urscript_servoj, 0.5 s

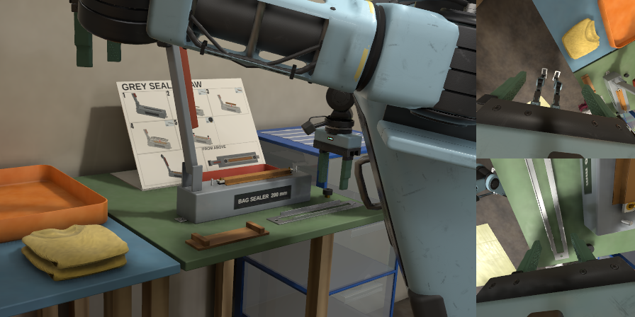R joints -44 33 58 134 63 -93 -53, 118 -523 72, 2 0 -100, 71 -70 2, 59. L joints 119 9 -71 76 -85 112 -110, 495 21 380, 0 0 -100, 0 -100 0, 110. Torso joints 465. Base. Camera 177 868 441, 12 -97 -23, -99 -13 4
servoj([-0.7740, 0.5811, 1.0178, 2.3381, 1.1037, -1.6247, -0.9232]) # right
rq_move(119) # right
servoj([2.0737, 0.1569, -1.2409, 1.3280, -1.4839, 1.9550, -1.9253]) # left
rq_move(0) # left
set_torso([0.465])
set_base([0.000, 0.000, 0.0000])

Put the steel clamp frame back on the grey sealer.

servoj([-0.7386, 0.5569, 0.9469, 2.3036, 1.0379, -1.5925, -0.9495]) # right
servoj([2.0794, 0.1561, -1.2386, 1.3281, -1.4827, 1.9582, -1.9237]) # left
set_torso([0.464])
set_base([0.000, 0.000, -0.0002])
